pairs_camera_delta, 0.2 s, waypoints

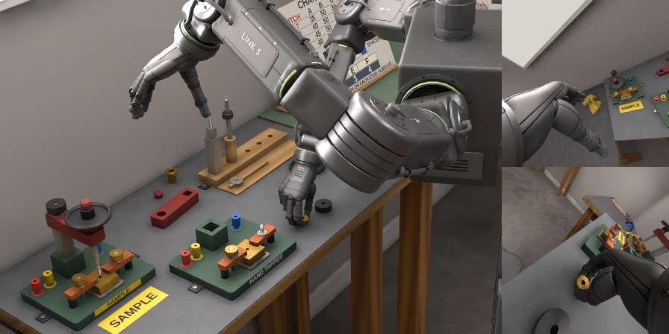R 111 110 1789, 6 87 50, -56 44 -70, 20, tips 13 23 104, 20 55 105, 5 55 105, -8 34 53, -18 33 49. L -115 -86 1242, 7 86 50, 96 7 -26, 81, tips 13 10 103, 18 -89 104, 3 -90 105, -11 -90 102, -24 -88 86. Base. Camera 1010, -7 -86 -50

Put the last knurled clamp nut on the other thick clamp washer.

R: position x=-10 y=-13 z=-20 rotation rx=-0.1 ry=-1.7 rz=-1.0 grip=-15 thumb thumb_x=+1 thumb_y=+14 thumb_z=-4 index index_x=-1 index_y=-7 index_z=-2 middle middle_x=-1 middle_y=-6 middle_z=-3 ring ring_x=+0 ring_y=+0 ring_z=-2 little little_x=+1 little_y=+1 little_z=-2 | L: position x=+0 y=+0 z=+0 | base forward=+0 left=+0 turn_left=+0.0
